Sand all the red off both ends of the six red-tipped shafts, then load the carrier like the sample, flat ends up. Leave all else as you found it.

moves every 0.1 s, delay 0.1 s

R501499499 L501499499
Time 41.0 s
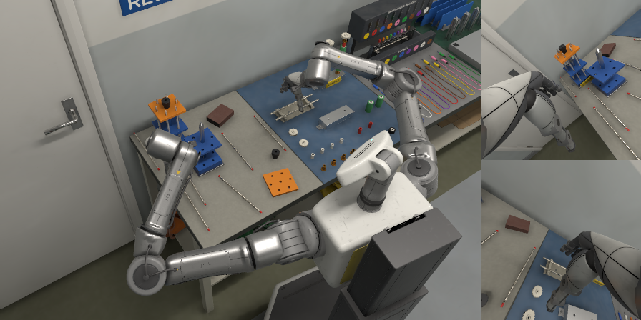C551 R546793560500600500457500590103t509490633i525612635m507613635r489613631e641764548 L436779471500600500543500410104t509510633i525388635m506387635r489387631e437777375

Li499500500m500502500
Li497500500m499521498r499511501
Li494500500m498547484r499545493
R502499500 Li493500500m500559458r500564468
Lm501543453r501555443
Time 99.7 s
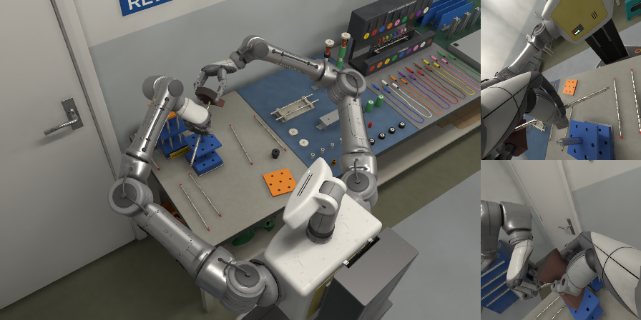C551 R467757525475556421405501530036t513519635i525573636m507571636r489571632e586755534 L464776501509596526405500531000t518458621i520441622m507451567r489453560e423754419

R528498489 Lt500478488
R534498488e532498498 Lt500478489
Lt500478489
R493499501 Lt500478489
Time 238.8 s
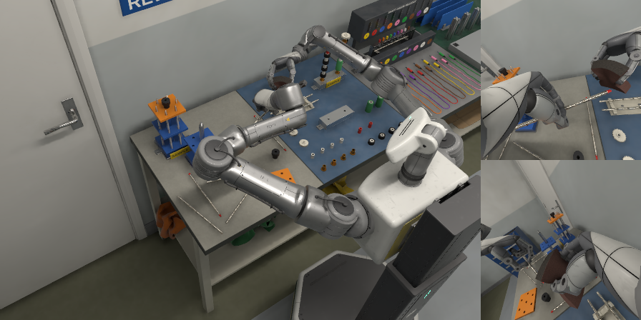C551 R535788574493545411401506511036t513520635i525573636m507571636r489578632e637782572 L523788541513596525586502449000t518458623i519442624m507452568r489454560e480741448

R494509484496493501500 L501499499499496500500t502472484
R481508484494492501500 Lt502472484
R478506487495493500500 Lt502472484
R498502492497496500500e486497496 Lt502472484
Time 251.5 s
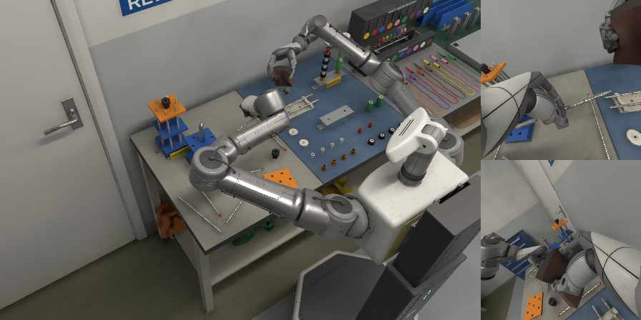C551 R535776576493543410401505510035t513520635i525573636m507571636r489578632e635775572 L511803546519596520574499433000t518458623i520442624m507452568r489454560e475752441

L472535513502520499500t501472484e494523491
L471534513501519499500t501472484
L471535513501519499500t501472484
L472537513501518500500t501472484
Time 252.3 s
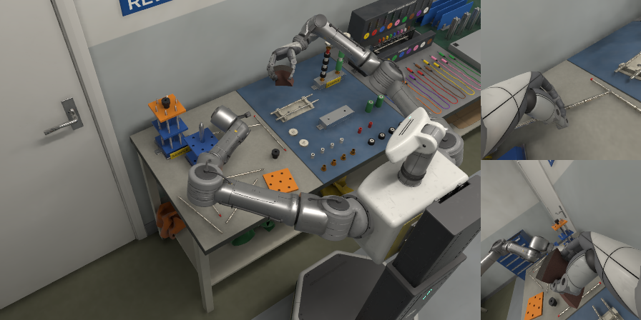C551 R535776576493542410401505510035t513520635i525573636m507571636r489578632e635775572 L490832556528596509533499406000t518458623i520442624m507452568r489454560e472767439

L501517500t501472484
L501508499t501472484
Lt501472484
L501500499t501472484
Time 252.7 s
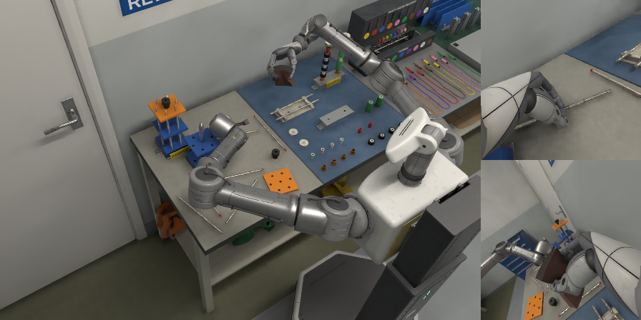C551 R535776576493542410401505510035t513520635i525573636m507571636r489578632e635775572 L489840556528596509532500405000t518458623i520442624m507452568r489454560e472771440

Lt501472484
Lt500481491i503518489
Lt500495498i501505498
Lt500501500i500499500
hold
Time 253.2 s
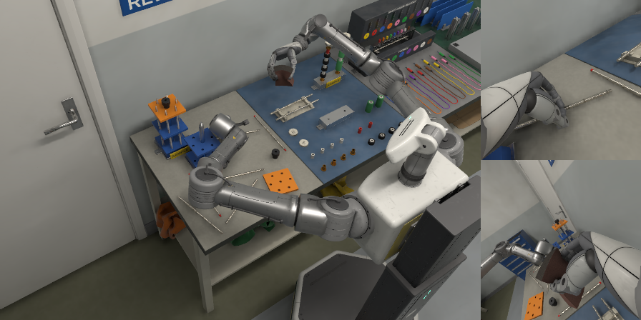C551 R535776576493542410401505510035t513520635i525573636m507571636r489578632e635776572 L489840556528596509532500405000t518458623i520442624m507452568r489454560e472771440

Lt500501500
Lt500501500i500499500
Lt499504500i499496500
Lt499508500i499490500m500501505r500502504
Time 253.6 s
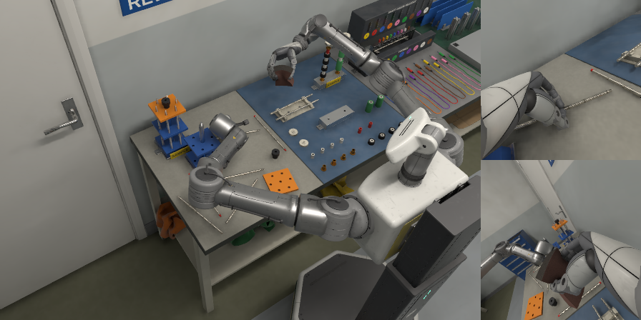C551 R535776576493542410401505510035t513520635i525573636m507571636r489578632e635776572 L489840556528596509532500405000t518460623i520441624m507452568r489454560e472771440

Lt499510499i498488499m500501506r500501506
Lt498510500i498491500m500500506r500501507
Li499496500m500500507r500501506
Lt500503500m500500507r500502506
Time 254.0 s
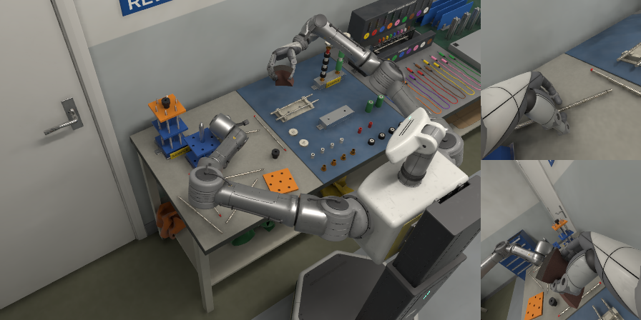C551 R535776576493542410401505510035t513520635i525573636m507571636r489578632e635776572 L489840556528596509532500405011t517469622i518430623m507452573r489455566e472771440

Lt501495499i501504499m500501504r500501503
Lt501490498i501508497m500500498r500500498
Lt501486497i502511496
Lt501488497i502510496m500500497r500500497
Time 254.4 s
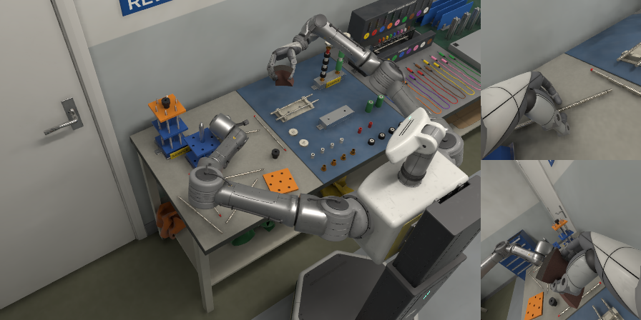C551 R535776576493542410401505510035t513520635i525573636m507571636r489578632e635776572 L489841556528596509532500405005t517465621i519434621m507453577r489456569e472771440

Lt499505502i499495503m499500502r500500503
hold
Lt498510503i498492504
Lt499504501i499497501m500500502
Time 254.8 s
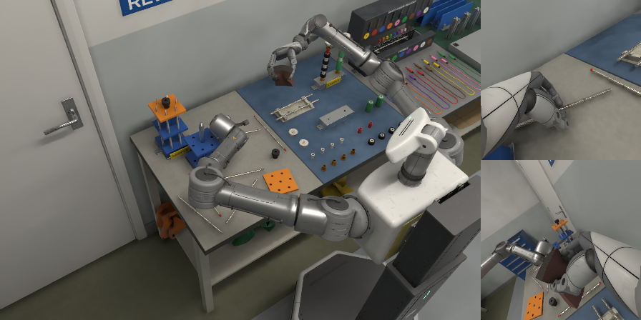C551 R535776576493542410401505510035t513520635i525573636m507571636r489578632e635776572 L489840556528596509532500405004t517464621i519434623m506453578r489456570e472771440

Lt500501500m500500502
hold
L502499500
hold
hold
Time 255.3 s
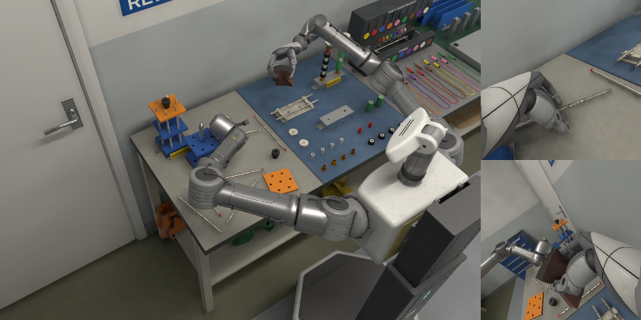C551 R535776576493542410401505510035t513520635i525573636m507571636r489578632e635776572 L490840556528596509532500405009t517467622i518431624m506453580r489456571e472771441

hold
L503486494500502500500
L506474486500505501500
L511473471500511501500
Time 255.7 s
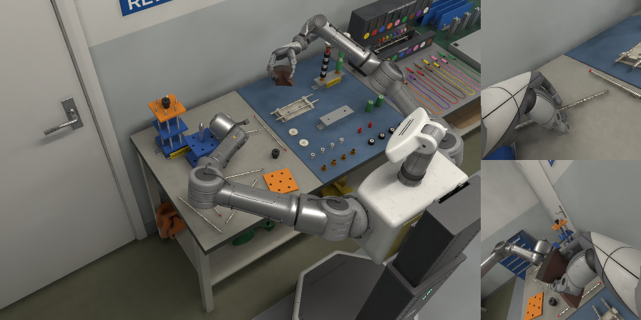C551 R535777576493542410401505510035t513520635i525573636m507571636r489578632e635776572 L490837555528596509530500405009t517467622i518431624m506453580r489456571e472770440

L517483457500517501500
L520488449500520501500e496481465
L520490447500520501500e498481465
Re497496499 L521490447499520501500
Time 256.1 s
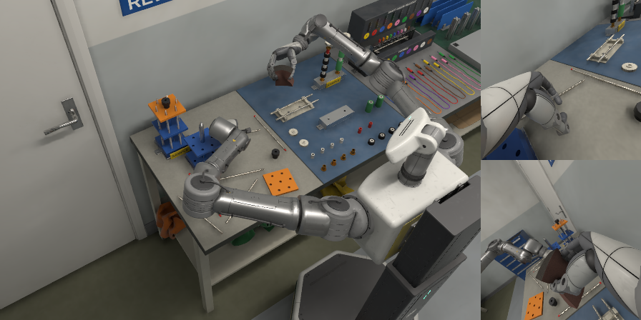C551 R535776576493542410401505510035t513520635i525573636m507571636r489578632e635776572 L498830535527596502505501400009t517467622i518431624m506453580r489456571e470760423

L520491448499521501500
L518490449499521501500
L513493449499521501500
L499496455499521501500
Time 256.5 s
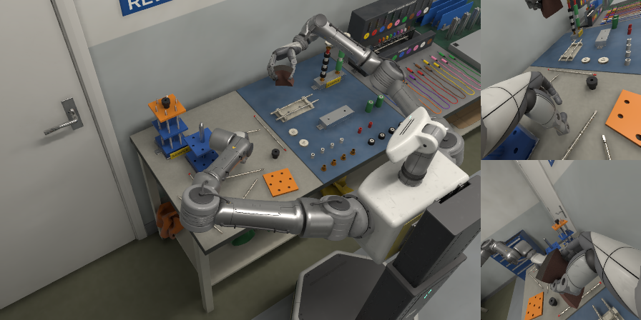C551 R535776576493542410401505510035t513520635i525573636m507571636r489578632e636775572 L504827516524597496480501402009t517467622i518431624m506453580r489456571e471755412

R501499499 L483500461499521501500
L468504467499521500500
L459506470500521500500
L454506471500520500500
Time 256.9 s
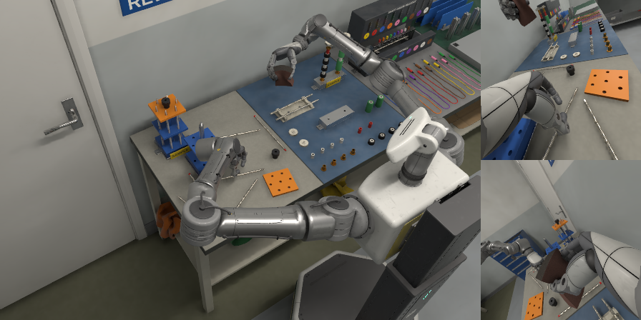C551 R535776576493542410401505510035t513520635i525573636m507571636r489578632e635775572 L495828501521597489453500412009t517467622i518431624m506453580r489456571e472755401

L453506471500520501500
L454507471500521501500
L454507471500521501500e497509512
L459506475500518501500
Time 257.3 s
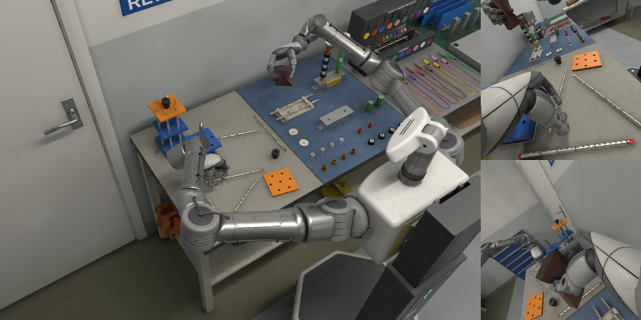C551 R535776576493543410401505510035t513520635i525573636m507571636r489578632e635775572 L476831488516598485430501429009t517467622i518431624m506453580r489456571e471759399

L466504479500515501500
L481502487500509501500
L493501495
L500499499499501501500
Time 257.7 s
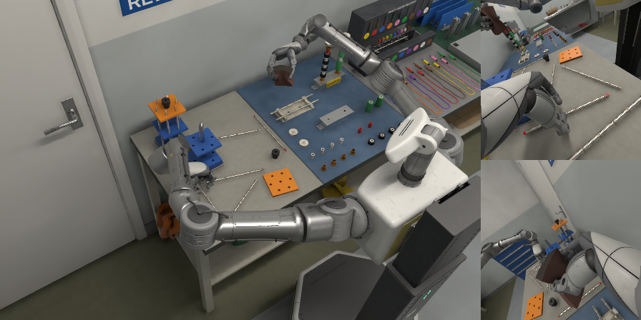C551 R535776576493542410401505510035t513520635i525573636m507571636r489578632e635775572 L464833481513598484419501441009t517467622i518431624m506453580r489456571e471761402

L501499500
hold
hold
hold
L502506501500501500500
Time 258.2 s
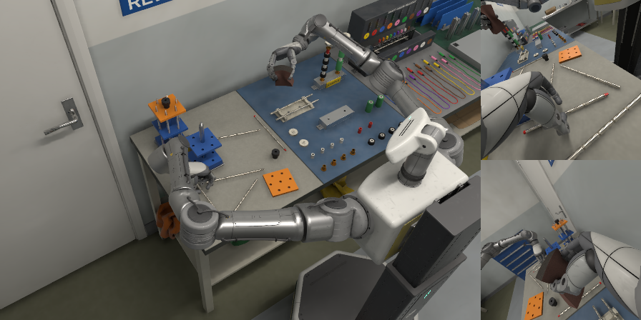C551 R535776576493542410401505510035t513520635i525573636m507571636r489578632e635775572 L464833481512598483419500442009t517467622i518431624m506453580r489456571e471761402

L503514502500502500500
L503517502500502500500
L503515501
L502512500500501501500
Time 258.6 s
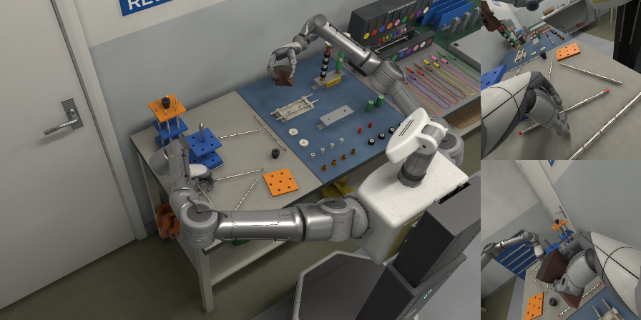C551 R535776576493542410401505510035t513520635i525573636m507571636r489578632e635775572 L465838482512598483417501444009t517467622i518431624m506453580r489456571e470764404

L502510499
L501505500
Li500500501
Lt500499501
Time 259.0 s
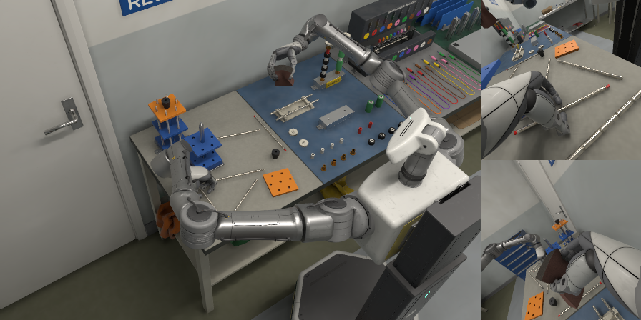C551 R535776576493543410401505510035t513520635i525573636m507571636r489578632e635775572 L465841482511598483417500444009t517468622i518431623m506453580r489456571e470765405

hold
hold
hold
Li499500502
hold
hold
hold
Lt500499501
hold
Li499499502
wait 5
Li498499502
hold
hold
Li498498502
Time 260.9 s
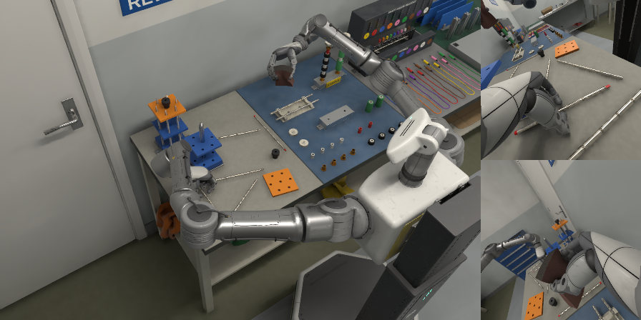C551 R535776576493542410401505510035t513520635i525573636m507571636r489578632e635775572 L465840482511598483417500444008t517467622i518432624m506453580r489456571e470765405

hold
hold
hold
hold
hold
Li498497502
hold
hold
hold
hold
hold
hold
hold
Lt500500501
hold
hold
Li498497502
hold
Lt500501500i498496502
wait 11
Lt500501501i498495503
hold
hold
hold
hold
hold
hold
hold
Lt501497500i500502501
Lt501496501i501504501
hold
Lt501496500i500504500
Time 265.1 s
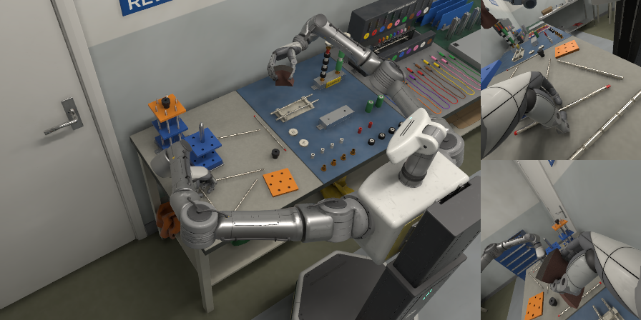C551 R535776576493542410401505510035t513520635i525573636m507571636r489578632e635775572 L465841482512598483417500444005t517464622i519433623m506453580r489456571e470765405

Lt501495500i500504500
Li500504500
hold
Lt501497501i500503501
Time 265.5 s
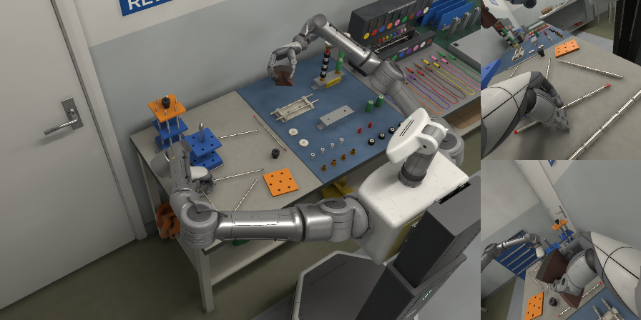C551 R535776576493542410401505510035t513520635i525573636m507571636r489578632e635775572 L465841482511598483417500444000t518460622i519438623m506453580r489456571e470765405

Li500503501
Lt500498499i500502499
Lt500495498i501505498m500500498r500500498
Lt500497499i500502499m500500497r500500497
Lt500496500i500503500
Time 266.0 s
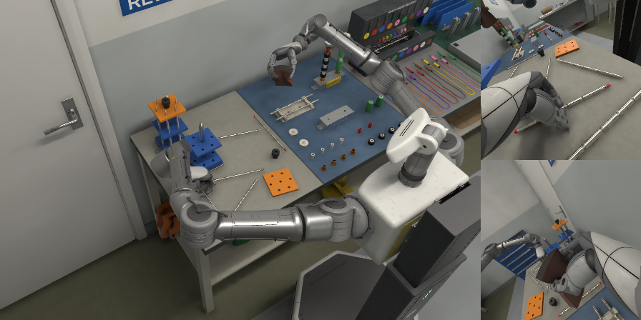C551 R535776576493542410401505510035t513520635i525573636m507571636r489578632e635775572 L465841482511598483417500444000t518459621i519439622m506453580r489456571e470765405

Lt500497500
hold
hold
R504490499502506500500 L501499498
